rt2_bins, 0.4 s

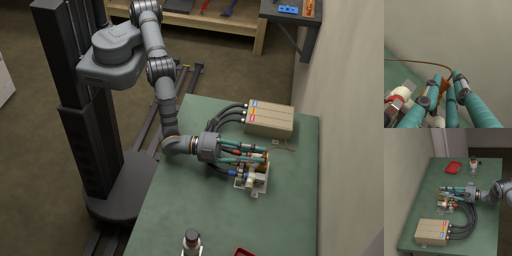R 642 -242 116, 99 1 11, -11 -1 99, 26. Camera 599 -1027 1035, -16 66 -73, 97 24 2

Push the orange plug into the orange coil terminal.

0 129 128 118 128 135 128 224
